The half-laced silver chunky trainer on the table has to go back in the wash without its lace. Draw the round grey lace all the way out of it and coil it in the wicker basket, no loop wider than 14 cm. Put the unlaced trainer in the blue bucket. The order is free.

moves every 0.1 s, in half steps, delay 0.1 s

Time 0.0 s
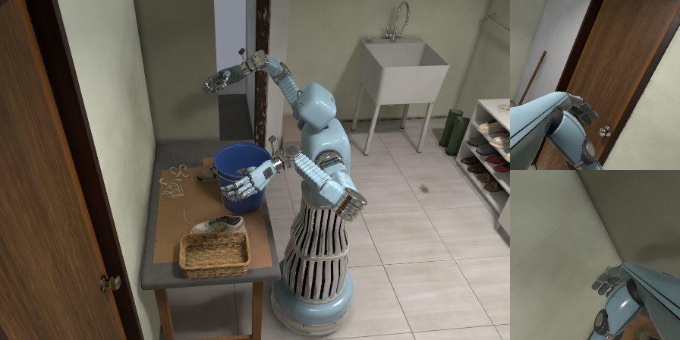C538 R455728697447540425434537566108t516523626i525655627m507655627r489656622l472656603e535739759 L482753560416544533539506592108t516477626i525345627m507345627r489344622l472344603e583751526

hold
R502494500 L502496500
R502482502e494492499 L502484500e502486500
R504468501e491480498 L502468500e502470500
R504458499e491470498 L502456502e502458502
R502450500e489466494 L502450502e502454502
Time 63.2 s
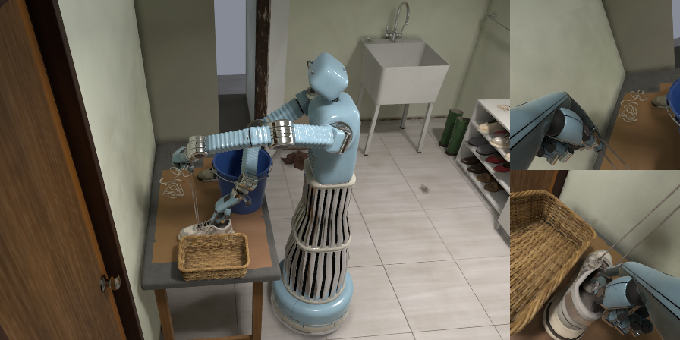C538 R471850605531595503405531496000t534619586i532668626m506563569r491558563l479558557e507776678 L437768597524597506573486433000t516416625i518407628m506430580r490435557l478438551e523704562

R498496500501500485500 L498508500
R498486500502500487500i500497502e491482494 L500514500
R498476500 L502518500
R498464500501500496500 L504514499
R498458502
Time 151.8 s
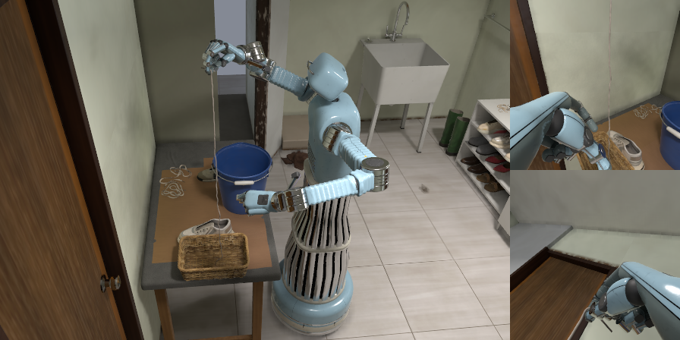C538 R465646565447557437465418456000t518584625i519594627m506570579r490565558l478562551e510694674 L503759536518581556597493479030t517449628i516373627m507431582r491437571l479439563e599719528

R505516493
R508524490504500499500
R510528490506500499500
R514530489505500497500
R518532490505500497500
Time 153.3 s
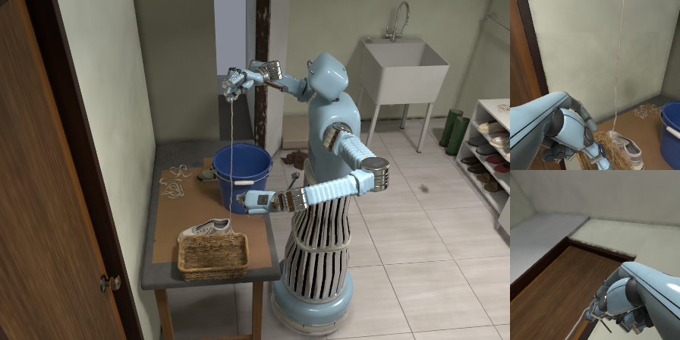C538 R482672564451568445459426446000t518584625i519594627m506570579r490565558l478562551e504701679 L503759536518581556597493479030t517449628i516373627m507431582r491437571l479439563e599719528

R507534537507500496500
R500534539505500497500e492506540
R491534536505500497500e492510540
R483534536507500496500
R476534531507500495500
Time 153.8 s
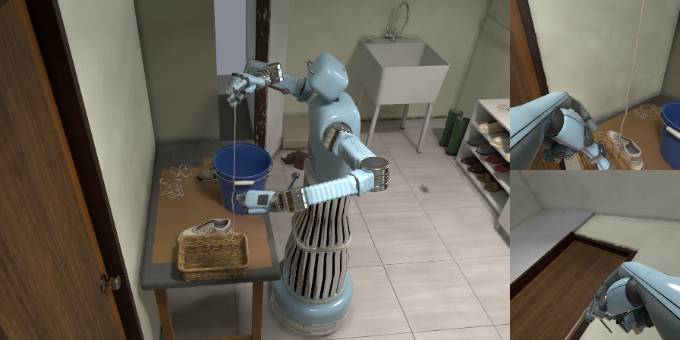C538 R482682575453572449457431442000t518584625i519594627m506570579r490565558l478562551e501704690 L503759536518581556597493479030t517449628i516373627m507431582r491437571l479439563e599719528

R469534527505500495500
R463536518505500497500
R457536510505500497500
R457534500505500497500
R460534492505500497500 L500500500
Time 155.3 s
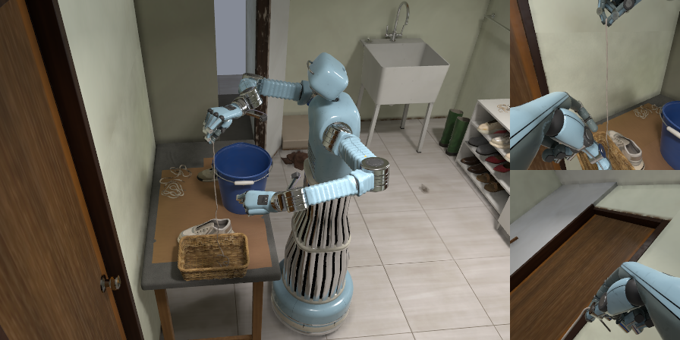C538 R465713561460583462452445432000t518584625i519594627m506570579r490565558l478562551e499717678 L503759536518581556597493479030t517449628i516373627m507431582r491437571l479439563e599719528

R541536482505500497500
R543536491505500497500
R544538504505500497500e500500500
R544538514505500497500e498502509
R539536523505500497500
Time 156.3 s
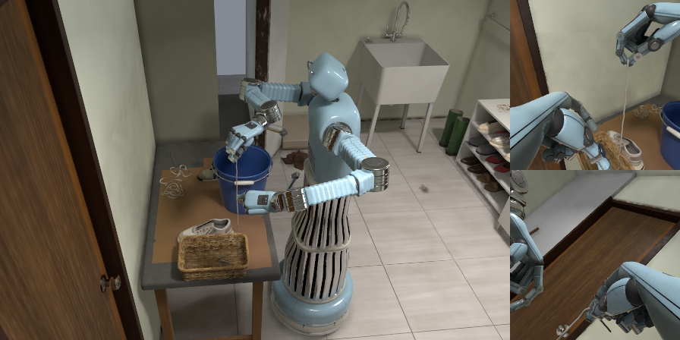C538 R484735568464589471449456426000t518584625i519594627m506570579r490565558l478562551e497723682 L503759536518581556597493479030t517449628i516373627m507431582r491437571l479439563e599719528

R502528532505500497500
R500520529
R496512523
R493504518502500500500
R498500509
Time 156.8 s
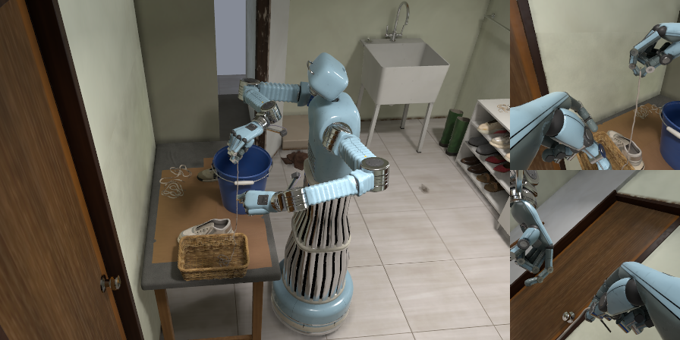C538 R484741576466590474448459425000t518584625i519594627m506570579r490565558l478562551e496726689 L503759536518581556597493479030t517449628i516373627m507431582r491437571l479439563e599719528

hold
hold
hold
hold
hold
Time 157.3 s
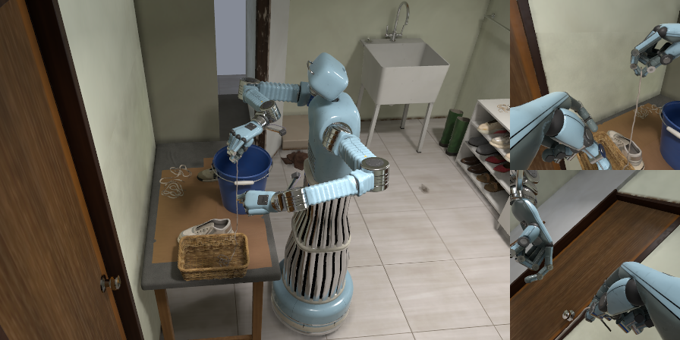C538 R484741576466590475448459425000t518584625i519594627m506570579r490565558l478562551e496725689 L503759536518581556597493479030t517449628i516373627m507431582r491437571l479439563e599719528

hold
hold
hold
hold
hold
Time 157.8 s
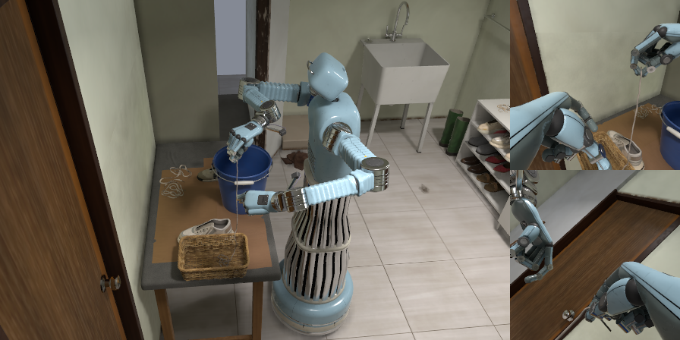C538 R484741576466590475448459425000t518584625i519594627m506570579r490565558l478562551e496725689 L503759536518581556597493479030t517449628i516373627m507431582r491437571l479439563e599719528

hold
hold
hold
hold
hold
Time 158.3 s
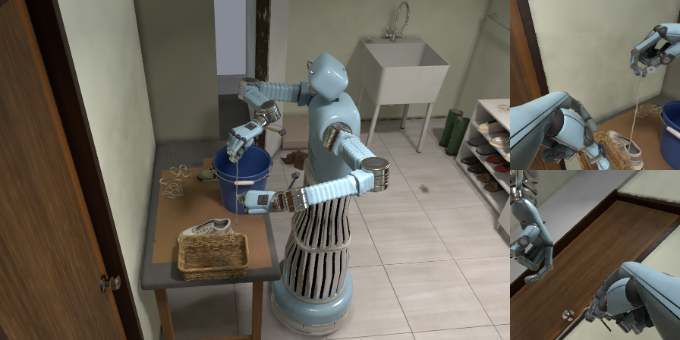C538 R484741576466590475448459425000t518584625i519594627m506570579r490565558l478562551e496725689 L503759536518581556597493479030t517449628i516373627m507431582r491437571l479439563e599719528

hold
hold
hold
hold
hold
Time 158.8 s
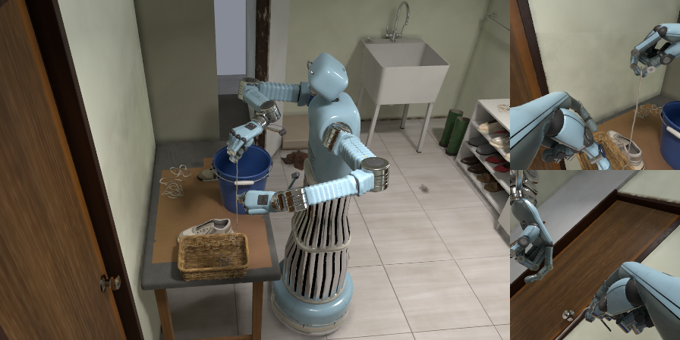C538 R484741576466590475448459425000t518584625i519594627m506570579r490565558l478562551e496725689 L503759536518581556597493479030t517449628i516373627m507431582r491437571l479439563e599719528

hold
hold
hold
hold
hold
R492502510e500494512
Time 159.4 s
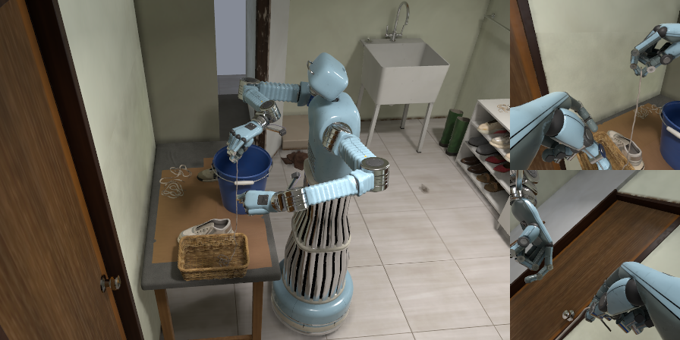C538 R484741576466590475448459425000t518584625i519594627m506570579r490565558l478562551e496725689 L503759536518581556597493479030t517449628i516373627m507431582r491437571l479439563e599719528

R483504518
R479510516502500498500
R474518513504500497500
R469526510504500497500
R465534507505500497500
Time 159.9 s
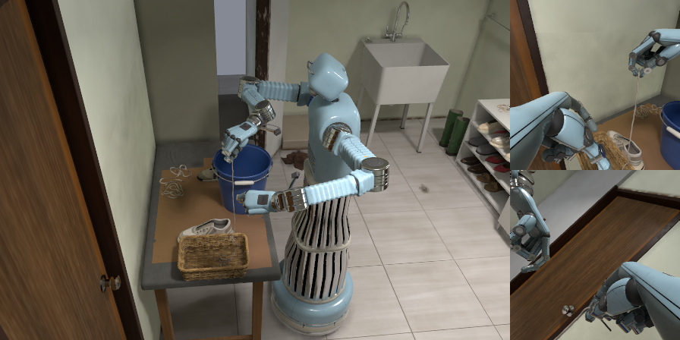C538 R477745580467591476447462424000t518584625i519594627m506570579r490565558l478562551e495727694 L503759536518581556597493479030t517449628i516373627m507431582r491437571l479439563e599719528

R458536502505500497500
R455538497506500499500
R457540488506500499500
R459538478505500497500
R463538469505500497500
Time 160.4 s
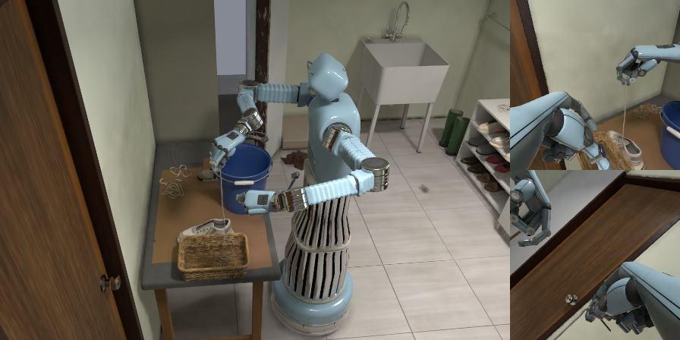C538 R464757577470594483446469422000t518584625i519594627m506570579r490565558l478562551e495732692 L503759536518581556597493479030t517449628i516373627m507431582r491437571l479439563e599719528

R472538461505500497500e503506455
R483538454505500497500e506508448 Le498502498
R496538450504500497500e507514442
R508542449504500499500e509516443
R519538451506500499500
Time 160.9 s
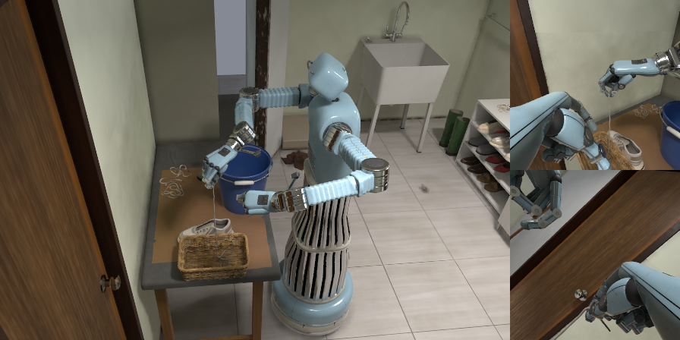C538 R461767565473595487446474420000t518584625i519594627m506570579r490565558l478562551e497734678 L503759536518581556597493479030t517449628i516373627m507431582r491437571l479439563e599720528

R531538459505500497500
R540540468505500497500
R547540479505502497500
R549540490505502497500
R551540502505500497500
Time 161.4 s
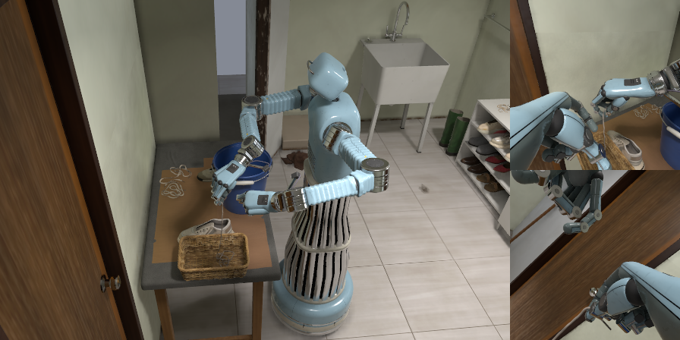C538 R474780557476597494444481419000t518584625i519594627m506570579r490565558l478562551e500739668 L503759536518581556597493479030t517449628i516373627m507431582r491437571l479439563e599720528

R550542515505500497500
R542542528505500497500e495514517
R534540538507500496500
R523542546507500496500
R512542553507500496500
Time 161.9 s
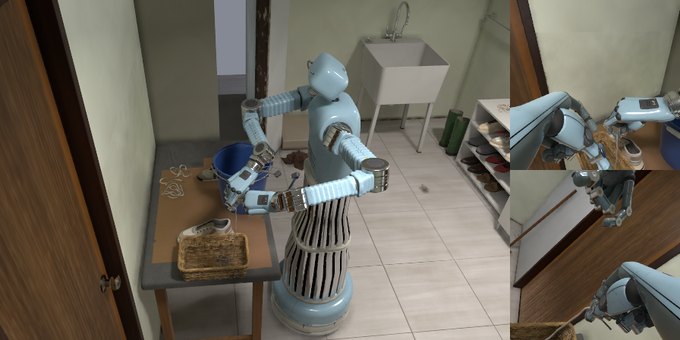C538 R483790566478598499444486418000t518584625i519594627m506570579r490565558l478562551e499744672 L503759536518581556597493479030t517449628i516373627m507431582r491437571l479439563e599720528

R496542554507500496500
R483540550507500495500
R472542544507500495500
R463542538507500496500e496504529
R452540526507500496500e497500517
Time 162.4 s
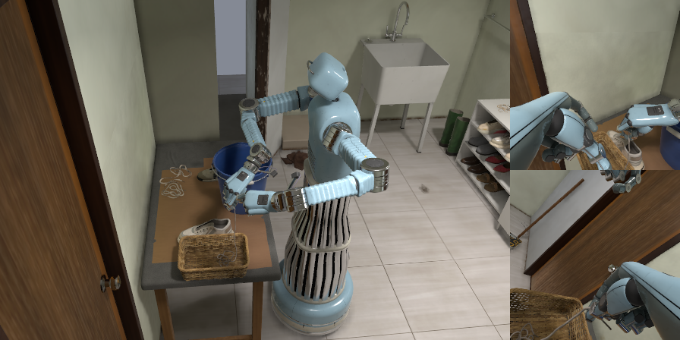C538 R478803579482598505443494418000t518584625i519594627m506570579r490565558l478562551e497748683 L503759536518581556597493479030t517449628i516373627m507431582r491437571l479439563e599720528

R448540514505500497500e500506502
R447540498505500497500
R448540486505500497500
R454540472505500497500
R464540462505500497500
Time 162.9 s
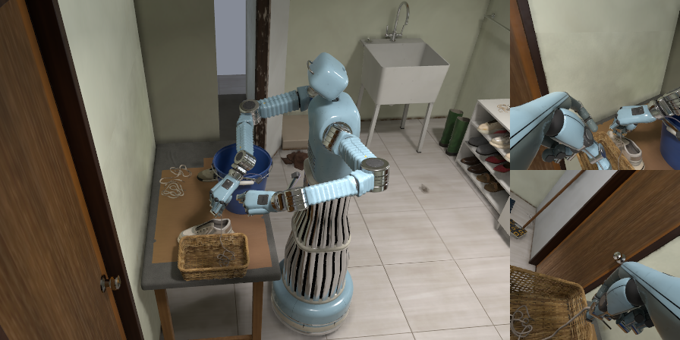C538 R464814577485598511443501418000t518584625i519594627m506570579r490565558l478562551e498751677 L503759536518581556597493479030t517449628i516373627m507431582r491437571l479439563e599720528

R474540452506500499500
R486540448506500499500
R501540445506500499500
R514540446506500499500
R527542452505500497500
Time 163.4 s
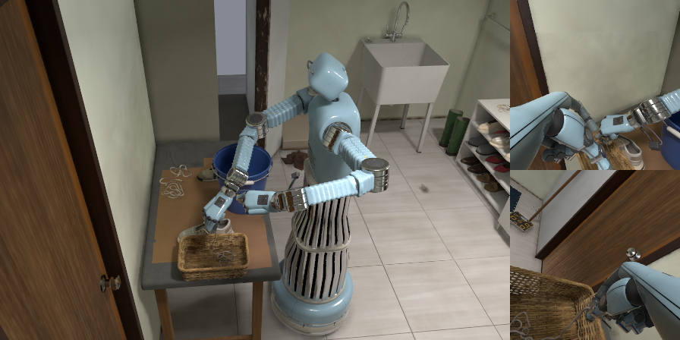C538 R461826564488598518444508418000t518584625i519594627m506570579r490565558l478562551e508756657 L503759536518581556597493479030t517449628i516373627m507431582r491437571l479439563e599720528

R537542460504500497500
R545542471504500499500
R550540484506500499500
R548538497505500497500
R542538506505500497500e506510499
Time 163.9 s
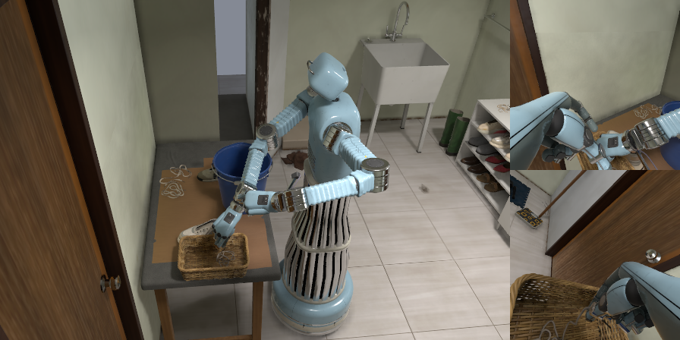C538 R473838557491597523444514418000t518584625i519594627m506570579r490565558l478562551e517763647 L503759536518581556597493479030t517449628i516373627m507431582r491437571l479439563e599720528

R533530512
R523520514504500499500
R513512512
R507506507
hold
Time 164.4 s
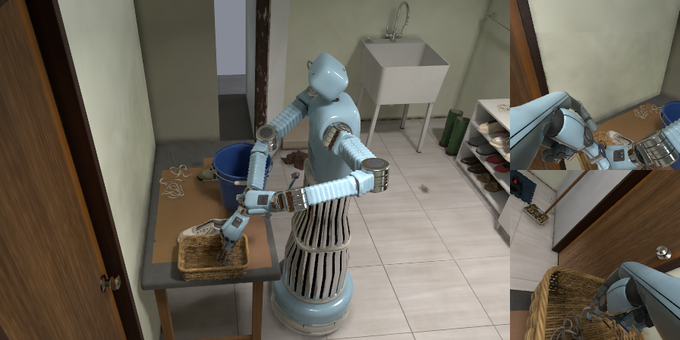C538 R479843560492596526444517419000t518584625i519594627m506570579r490565558l478562551e516764649 L503759536518581556597493479030t517449628i516373627m507431582r491437571l479439563e599720528

hold
hold
hold
R505510505
R508522511
R509526513
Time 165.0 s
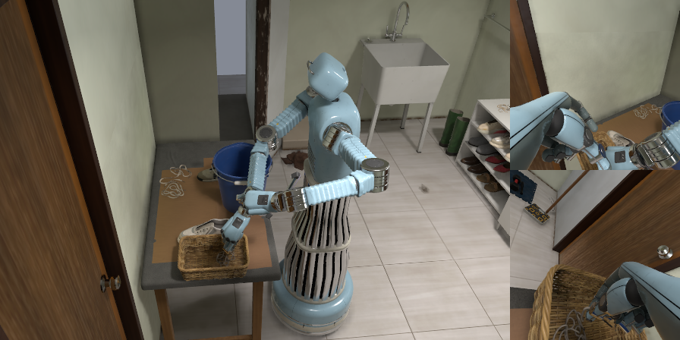C538 R480846561492596526444517419000t518584625i519594627m506570579r490565558l478562551e516766650 L503759536518581556597493479030t517449628i516373627m507431582r491437571l479439563e599720528

R507522513
R504522511
R502522512
R500522512e505522507
R496524513e508524509
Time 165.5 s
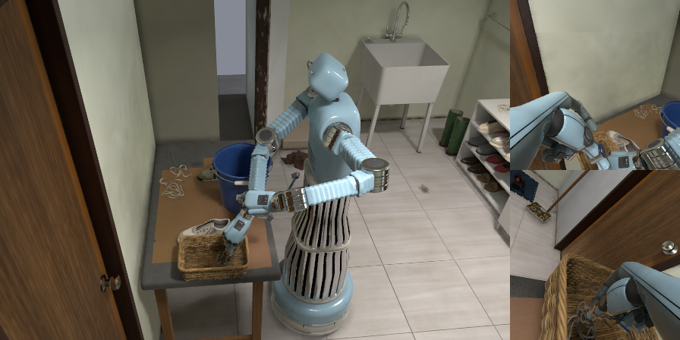C538 R481852564492596526444517419000t518584625i519594627m506570579r490565558l478562551e517770652 L503759536518581556597493479030t517449628i516373627m507431582r491437571l479439563e599720528

R492524512e509520504
R492522510
R492522512
R490522512
R490520512
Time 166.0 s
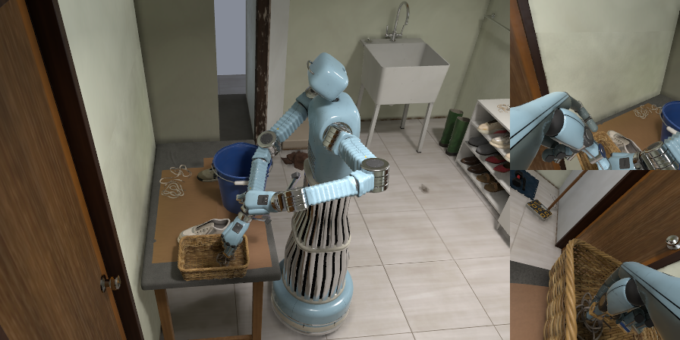C538 R478859567492596526444517419000t518584625i519594627m506570579r490565558l478562551e519775653 L503759536518581556597493479030t517449628i516373627m507431582r491437571l479439563e599720528

R492518510t500517492m501499497
R495510507t499510496i502487495r500500502l501500502
R498504502t498497500i499503499m501499500r500500505l502497505
Rt499487501i498515500m500499501r501497510l502499509
Rt498487501i497517500m500500502r500499510l501499508
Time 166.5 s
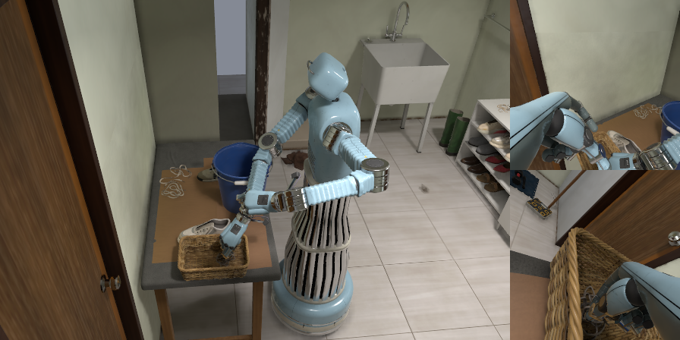C538 R477862568492596526444517419000t519579625i517603627m506568581r491563565l479560558e521776652 L503759536518581556597493479030t517449628i516373627m507431582r491437571l479439563e599720528

Rt497489502i498512501
Rt498492501r500500503l501500502
Rt499494500r500500503l501500502
Rt499496501r500500502
Rt500499500
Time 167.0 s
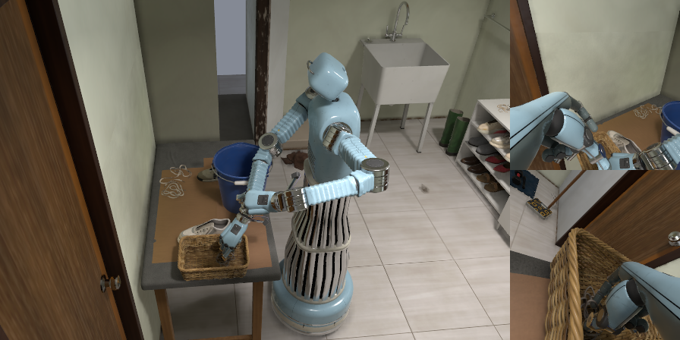C538 R477862568492596526444517419007t516566628i516611628m507569582r491563571l479560563e521776652 L503759536518581556597493479030t517449628i516373627m507431582r491437571l479439563e599720528

hold
Rt500501498
Rt499503499
Rt499503499
hold
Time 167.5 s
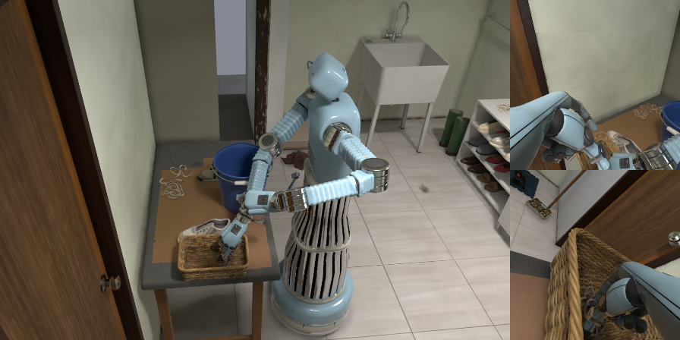C538 R477862568492596526444517419008t517566627i516611628m506570582r491563571l479560563e521776652 L503759536518581556597493479030t517449628i516373627m507431582r491437571l479439563e599720528

hold
R500482502t499500500i500501500
R500466502t499498500i500502500
R500458502
R500454502500502498500t500497500i500503500
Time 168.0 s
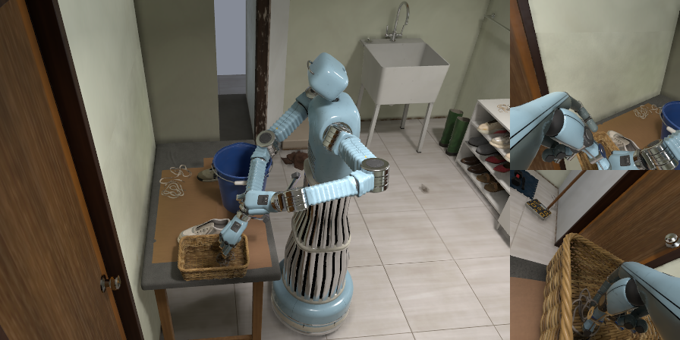C538 R477854569492596526444517419010t516565627i516613628m506570582r491563571l479560563e516773655 L503759536518581556597493479030t517449628i516373627m507431582r491437571l479439563e599720528

R501450504500504498500
R502446508498504498500t500497501i500503500e469468520
R503438514498508498500t499498500
R502430518495510497500t499496500i500504499
R502422518493512497500t499497500i500503500
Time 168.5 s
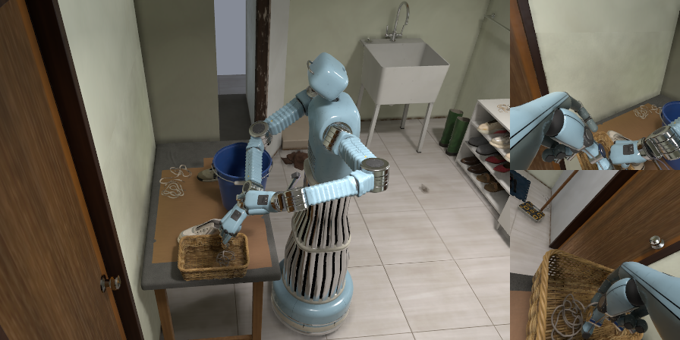C538 R478839571495597523439515422015t517561627i516617628m506570582r491563571l479560563e508765663 L503759536518581556597493479030t517449628i516373627m507431582r491437571l479439563e599720528

R502420520495514497500t499497500i500503500
R503430518497512496500e478462523
R503448514497508496500e483468516
R502470508
hold
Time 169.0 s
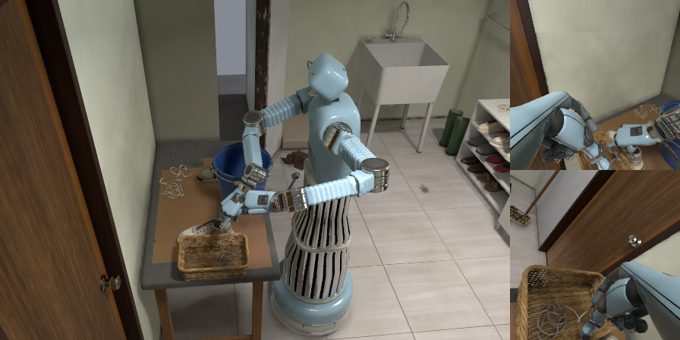C538 R479823575499598520433514427018t516560627i516619627m506569582r491563571l479560563e502757669 L503759536518581556597493479030t517449628i516373627m507431582r491437571l479439563e599720528

hold
hold
hold
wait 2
R500496500e505510503 L500494502e498484502
R500482500e511520506 L500482502e497456505
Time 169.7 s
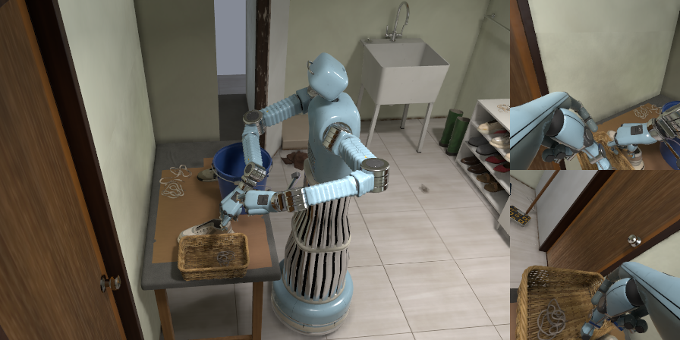C538 R478823575499598520433514427018t516560627i516619627m506569582r491563571l479560563e503758669 L503759536518581556597493479030t517449628i516373627m507431582r491437571l479439563e599719528

R500466502e518518507 L500468502e495438505
R500454502e522510506 L500454502e495434505
R500450502e521502502 L502448502e497438505
R500456502e518494500 L502456502e497446505
R500464500e518490498 L500464502e496452503
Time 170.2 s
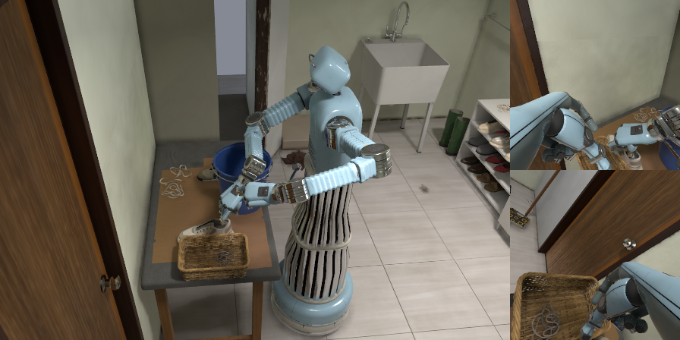C538 R478812575499598520433514427018t516560627i516619627m506569582r491563571l479560563e508759670 L503748536518581556597493479030t517449628i516373627m507431582r491437571l479439563e598702529

R502464500e518488497 L498464500e496452503
R502464502e520490498 L500464500e495452503
R500468502e524494495 L502466502e496452503
R500478500e527498495 L500476502e495454503
Re522510496 Le494472501
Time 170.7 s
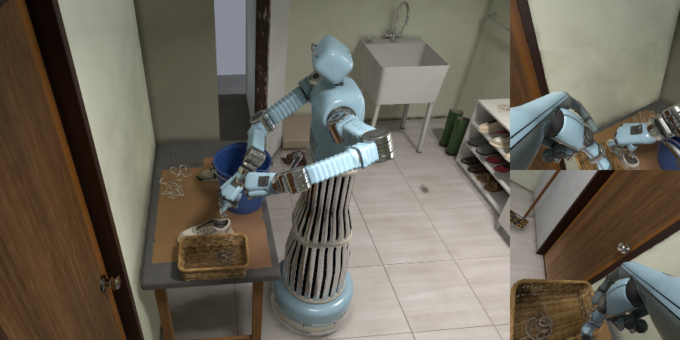C538 R478802575499598520433514427018t516560627i516619627m506569582r491563571l479560563e514757669 L503738536518581556597493479030t517449628i516373627m507431582r491437571l479439563e597688530

hold
hold
hold
hold
Ri500501500
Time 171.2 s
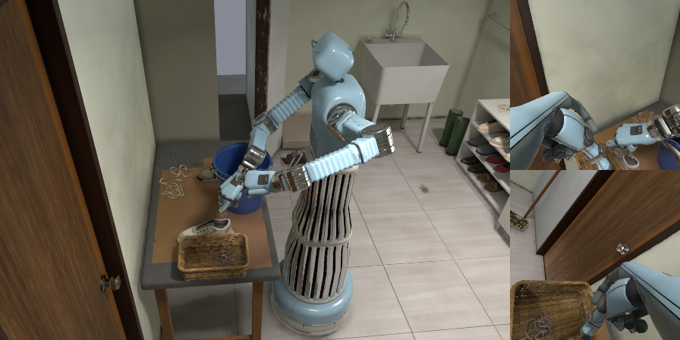C538 R478802575499598520433514427018t516560627i516619627m506569582r491563571l479560563e515759668 L503738536518581556597493479030t517449628i516373627m507431582r491437571l479439563e597688530

Rt499493501i501507501m500502506
Rt499482503i504517502m499512526
Rt500473501i507528500m499549544
Rt500472498i506527498m499573537
Rt500479496i506518498m501569517
Rt500488497
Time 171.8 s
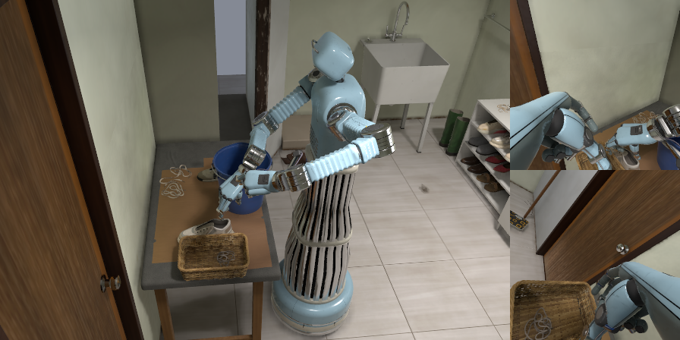C538 R478802575499598520433514427092t516531628i523651628m505627629r491563571l479560563e515758668 L503738536518581556597493479030t517449628i516373627m507431582r491437571l479439563e597688530

Rm501517498
Rm501506499
hold
hold
R500506510498508500500t500507501i500489500m500490500
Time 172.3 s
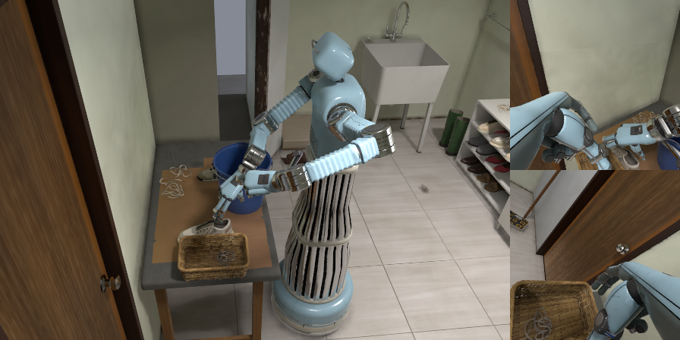C538 R478802575499598520433514427108t516524627i526655627m507655628r491563571l479560563e515758668 L503738536518581556597493479030t517449628i516373627m507431582r491437571l479439563e597688530

R499514516496514499500t500509502i500488500m500488500e500506512
R500520520496516499500t500511500i500489500m500488500e495502515
R498520521496516501500t500511500i500488500m500488500e498506513
R498522523498516500500t500511500i500488500m500488500
R498522523498518498500t500507500i500488500m500488500
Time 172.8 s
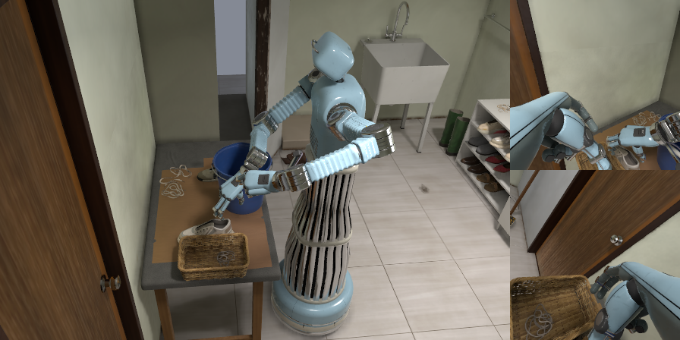C538 R478807579501599517424512436084t516537628i525637628m507638627r491563571l479560563e515761672 L503738536518581556597493479030t517449628i516373627m507431582r491437571l479439563e597688530

R500520522496518499500i500488500m500488500
R500520520496516501500t500505499i500488500m500488500
R500522520498516500500t500508500i500488500m500488500
R498522521498518498500t500512500i500495500m500495500
R498520523496518499500t500511500i500496500m500496500
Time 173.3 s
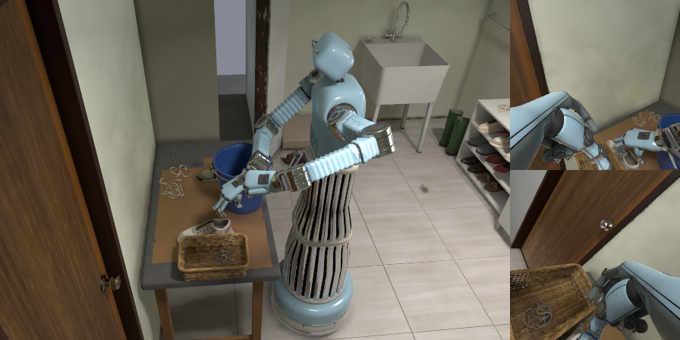C538 R478813585505599513414511450056t516546628i525619627m507619627r491563571l479560563e519766674 L503738536518581556597493479030t517449628i516373627m507431582r491437571l479439563e597688530

R498520523496516501500t500512499
R500522522498516500500t500501500i500498500m500498500l501501499
R500522520498518500500t500505500i500495499m500495499r500500497l501501497
R500522520496518501500t500502500i500499500m500499500r499500500l501500500
R500520522496516499500t500509499i500497499m500496499r500500498l501500498
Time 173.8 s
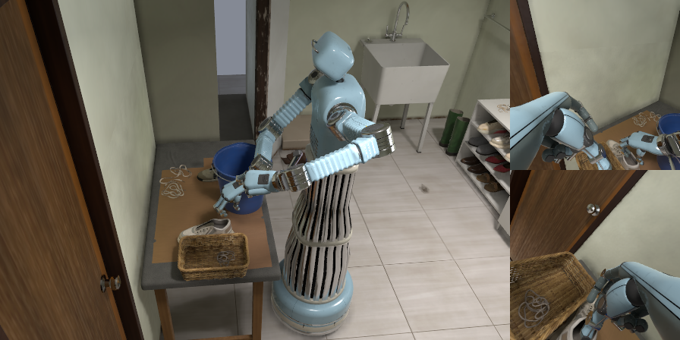C538 R477819590507599508407509465040t516558628i525614627m507614627r491563570l479561561e523771676 L503738536518581556597493479030t517449628i516373627m507431582r491437571l479439563e597688530

R498520523496516499500t500503499i500503500m500502500r500500502l501500501
R498522523496518501500i500502500
R500524522498518500500
R500524522498518498500t500499500
R498524521496516499500
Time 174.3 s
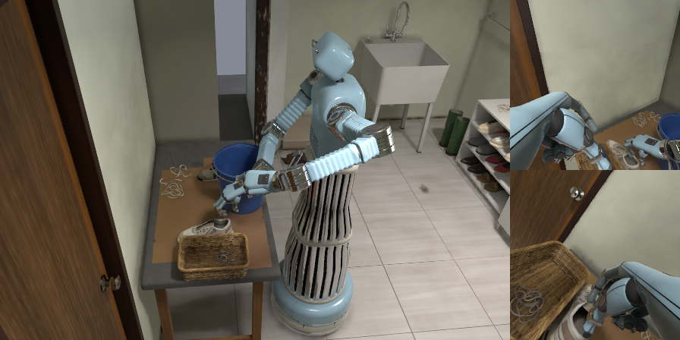C538 R477826597509600503402509482036t516563627i525616627m507616627r491563572l480561563e526776678 L503738536518581556597493479030t517449628i516373627m507431582r491437571l479439563e597688530

R498522519498512500500
R499520516500508500500e503504505
R500518512498506500500e501502506
R500520510
R500522508
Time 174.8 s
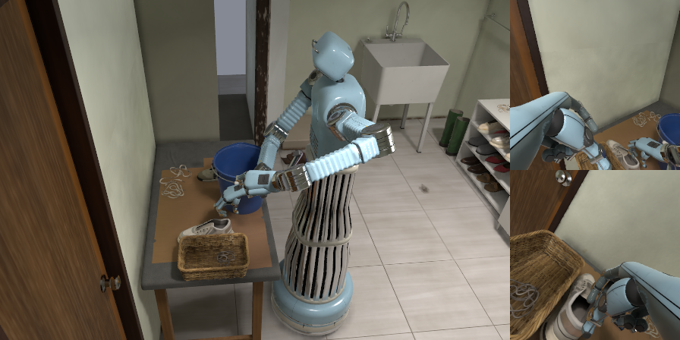C538 R477831600509600501401509489037t516563627i525616627m507616627r491563572l480561563e528777679 L503738536518581556597493479030t517449628i516373627m507431582r491437571l479439563e597687530

R501514506
hold
hold
hold
R498518500
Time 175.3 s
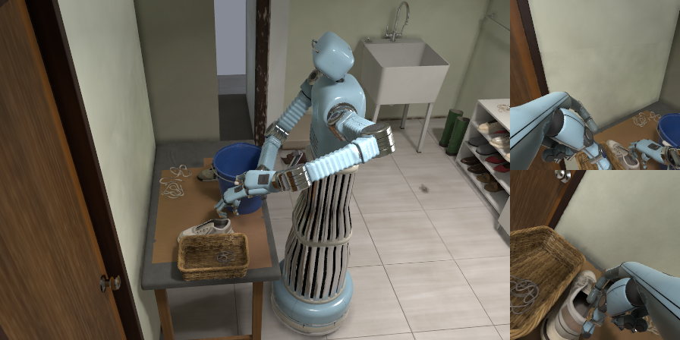C538 R477834601509600501401509489037t516563627i525616627m507616627r491563572l480561563e529778679 L503738536518581556597493479030t517449628i516373627m507431582r491437571l479439563e597687530

R498534500t500501500
R500542500i500499500m500499500
R500542500i500500501m500500501
R500536502t500503500i500498500m500498500r500500499l500500499e496498493
R500530502i500497500m500497500r499500500l501500500e487490494
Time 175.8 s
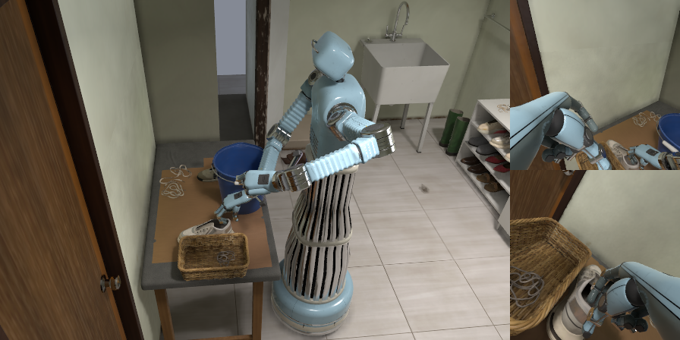C538 R477844601509600501401509489035t516564627i525615628m507615627r491563572l480561562e531779677 L503738536518581556597493479030t517449628i516373627m507431582r491437571l479439563e597688530

R498526502t500504499r500500499l501500499e491490494
R500522500t500499500i500499500m500499500r500500501l501500501e496494493
R502512500t500504500i500497500m500497500r500500498l500500499
Rt500499500i500499500m500499500r500500501l500500501
hold
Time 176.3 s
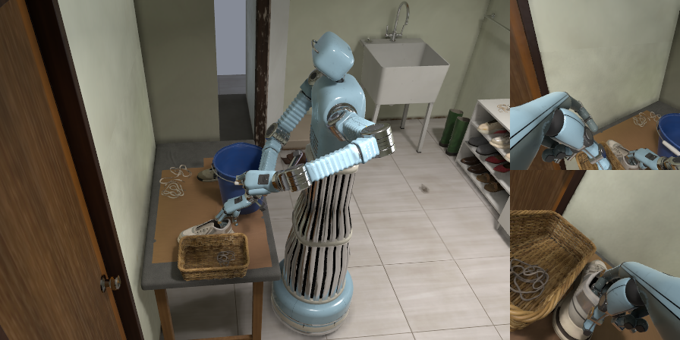C538 R477849601509600501401509489028t516567627i525611627m507611627r491563571l479561562e529777676 L503738536518581556597493479030t517449628i516373627m507431582r491437571l479439563e597688530

Rt500504501i500495500m500495500r500500501
Rt500505500i500495500l501500500
R500500502t500507499i500495500m500495500
Ri500501500m500499500
Rm500501500
Rm500501500
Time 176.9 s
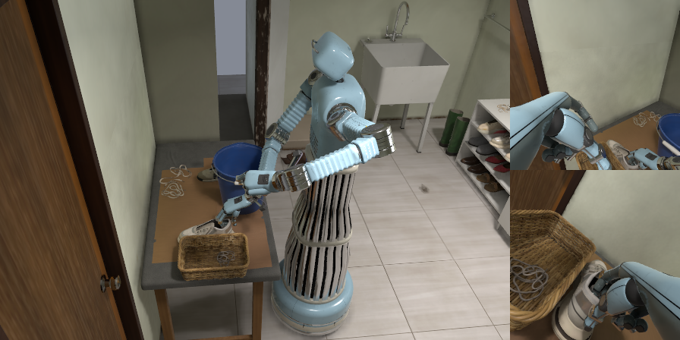C538 R476849601509600501401509489018t516573626i526608627m507607627r491563572l479561563e529777676 L503738536518581556597493479030t517449628i516373627m507431582r491437571l479439563e597688530

hold
hold
Rt500504500
hold
Rt500504500
